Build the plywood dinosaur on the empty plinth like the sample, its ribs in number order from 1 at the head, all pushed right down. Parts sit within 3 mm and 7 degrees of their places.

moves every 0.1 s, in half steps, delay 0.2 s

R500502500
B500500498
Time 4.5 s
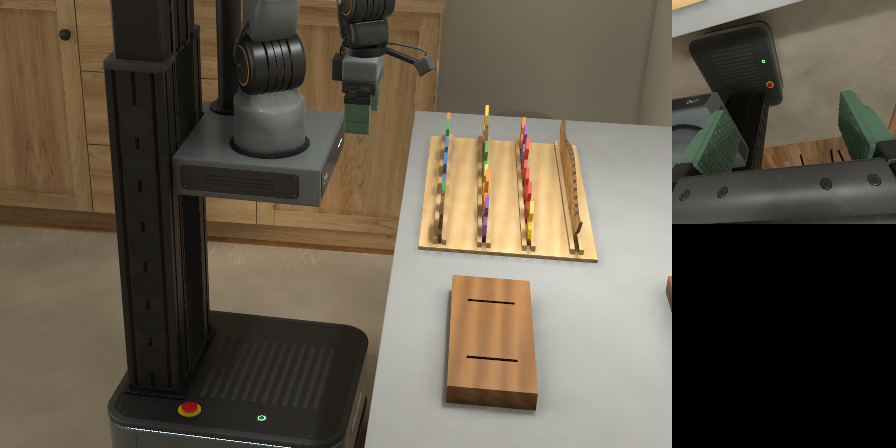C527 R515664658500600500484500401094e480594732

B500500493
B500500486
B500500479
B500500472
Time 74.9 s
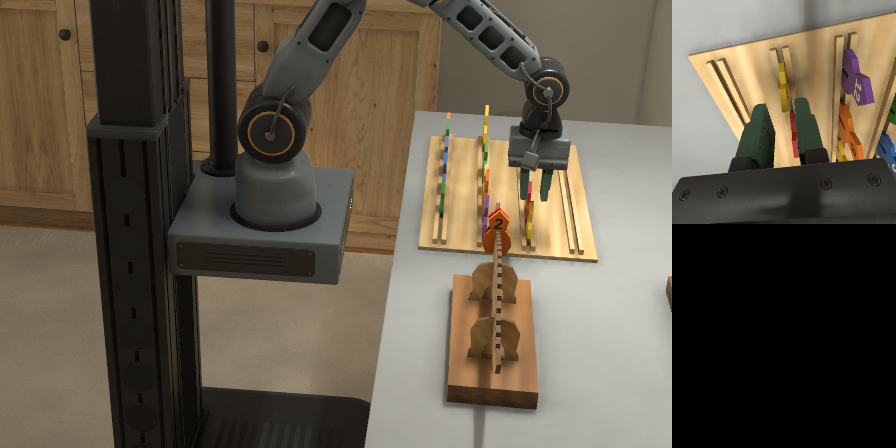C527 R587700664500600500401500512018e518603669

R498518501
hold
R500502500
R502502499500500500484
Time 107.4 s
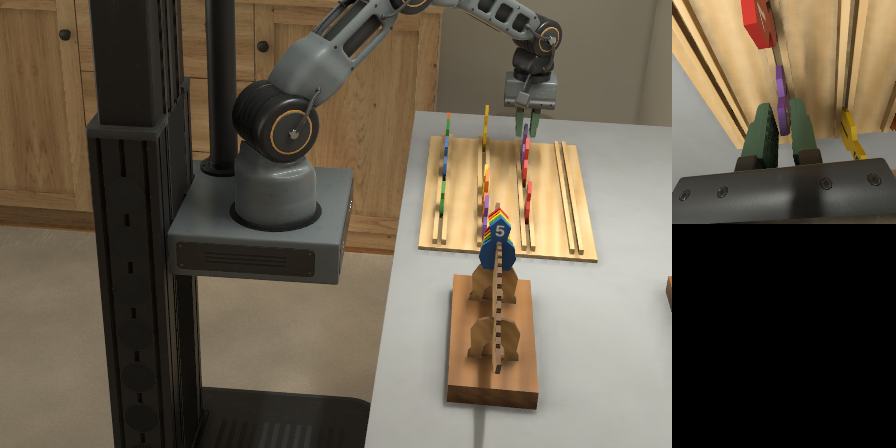C527 R597703742499600501401499512015e531620703

hold
hold
hold
hold
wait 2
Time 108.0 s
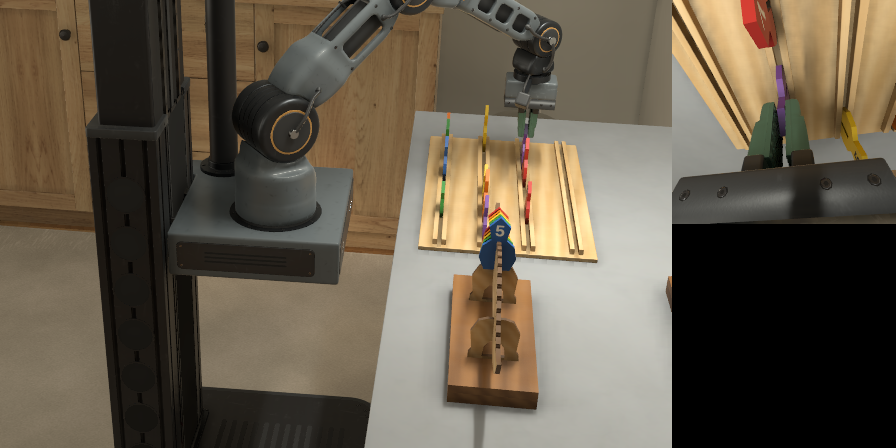C527 R597703742499600501401499512006e531620703

hold
R499500498
R499486498
R500468500
R500438500
R500412500
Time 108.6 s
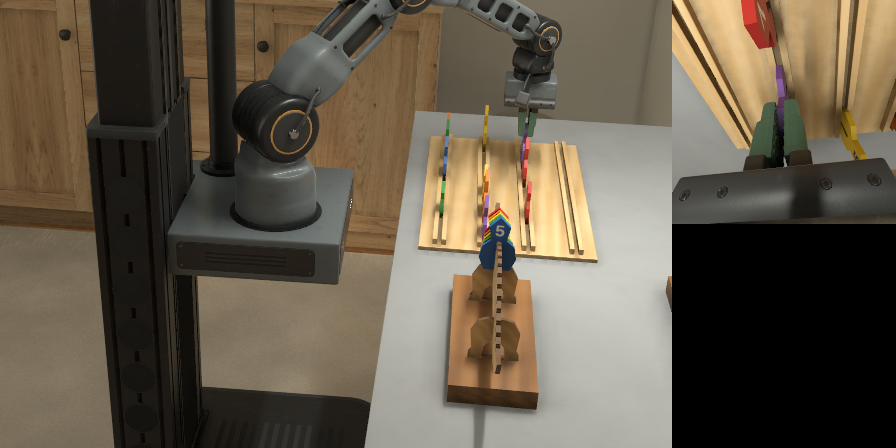C527 R597702742500600501401499512006e530619702

R498400497
R497402490498498501500
R490426460498488501500
R480454428500476500500
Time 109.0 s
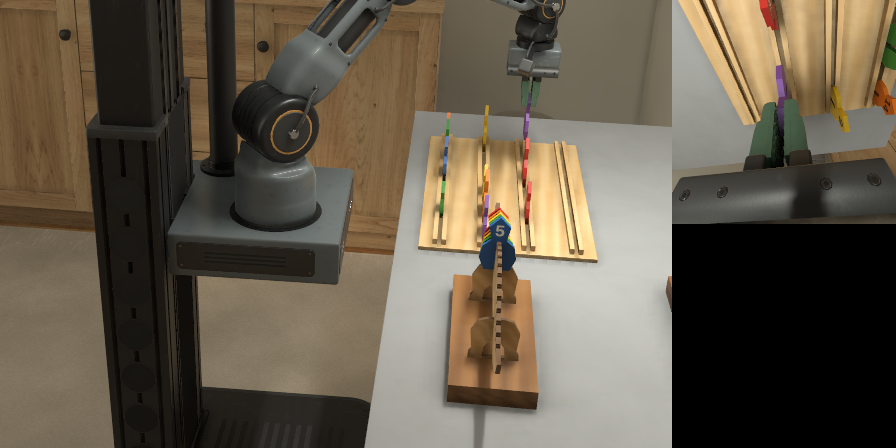C527 R597682742500600501401500512006e526613699

R473474406500470500500
R471484400500468500500
R473490398500468500500
R472490397498468501500
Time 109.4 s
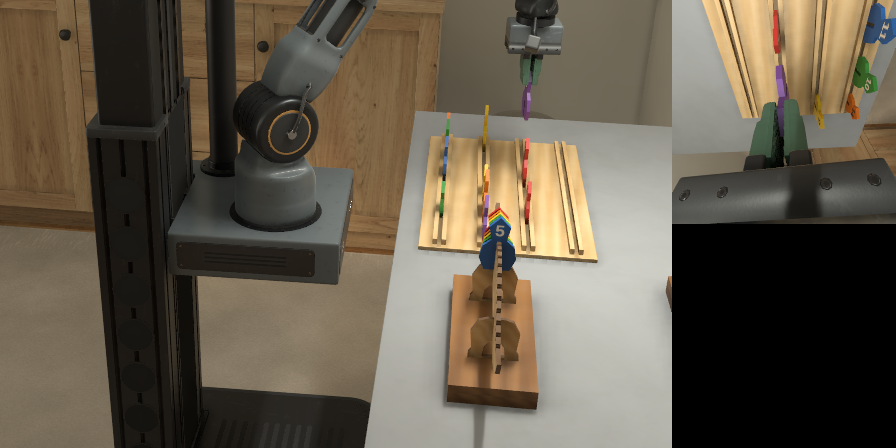C527 R592672726500600501400500494006e516604689

R473490398498468501500
R472490397500468500500
R472490397500468500500
R472490397497468500500
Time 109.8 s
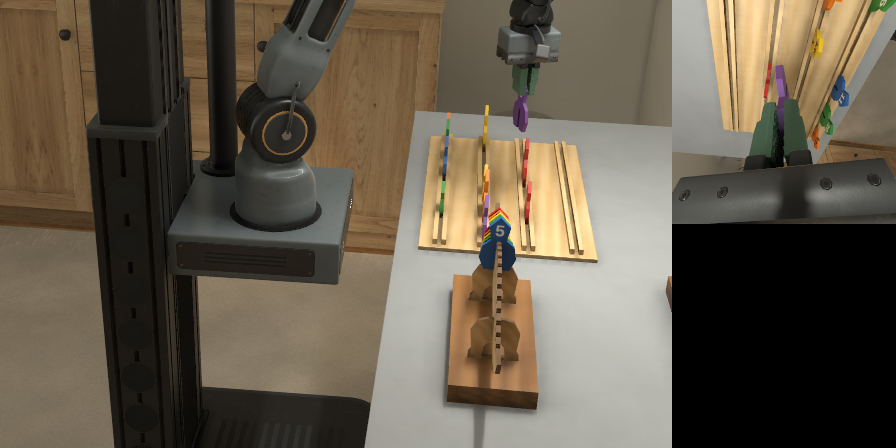C527 R586669704499600501405500470006e506598679

R472488397497468500500
R472488397498468501500
R472490397498468501500
R473490396500468500500
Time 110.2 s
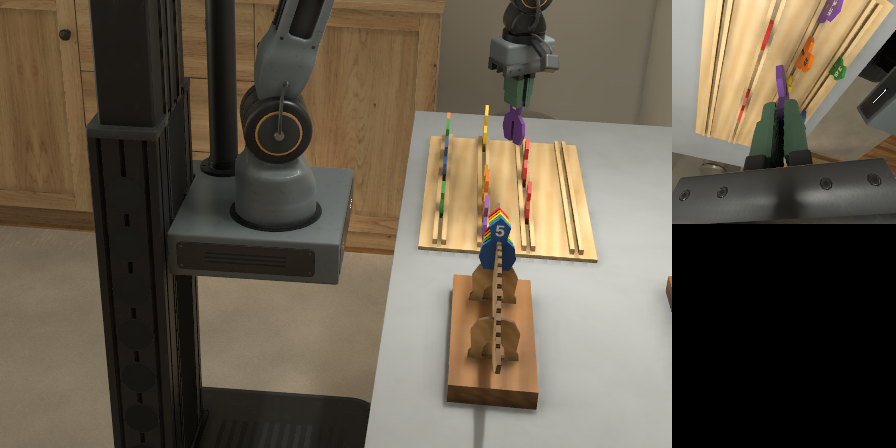C527 R579666682500600501414500448006e497595673

R473488396500470500500
R472490397498468501500
R472490397497468500500
R473488396497468500500
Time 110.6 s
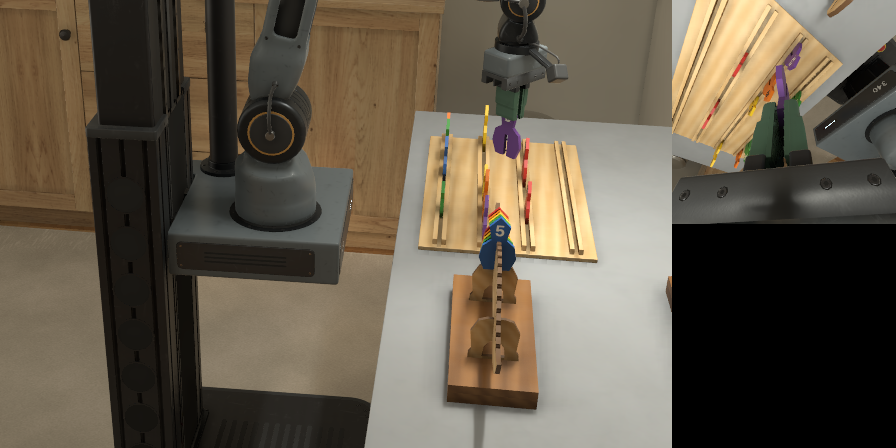C527 R574664662500600501427500432006e493594671

R473488396498468501500
R473490396498468501500
R472490397500468500500
R472488397500468500500
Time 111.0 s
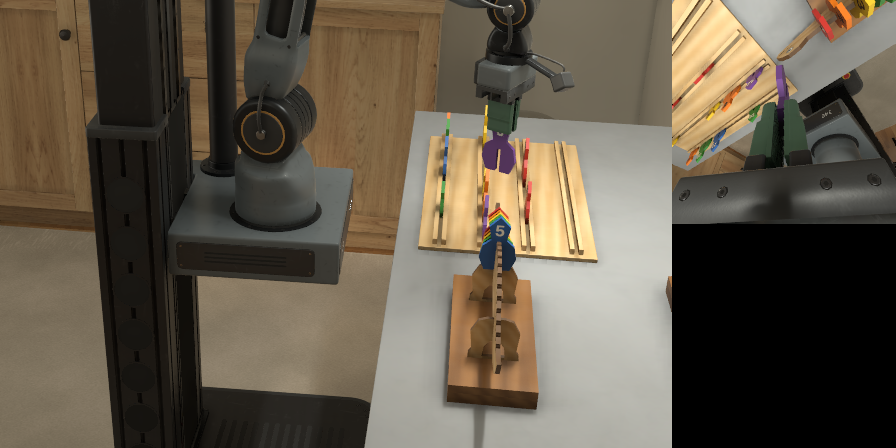C527 R567661640499600500445500416006e490593669

R473490396498472501500
R474492397498474501500
R476496406498472501500
R479500421497472500500
